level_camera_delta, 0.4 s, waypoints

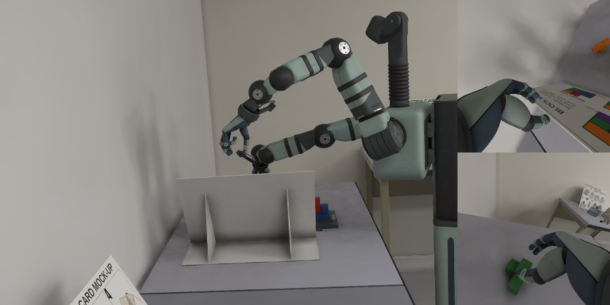R 63 576 2325, -40 87 29, 58 0 82, 41, tips 13 13 105, 19 66 105, 5 66 105, -8 34 55. L -1 320 1693, 1 100 0, 91 -1 -42, 35, tips 13 -16 104, 20 -63 105, 5 -63 105, -8 -34 55. Base. Camera 655, -2 19 98, 100 8 0

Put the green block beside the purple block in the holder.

R499536503500502499501t500500500i500500500m500500500r500500500 L500500501500500500501t500501500i500500500m500501500r500500500 B500500500
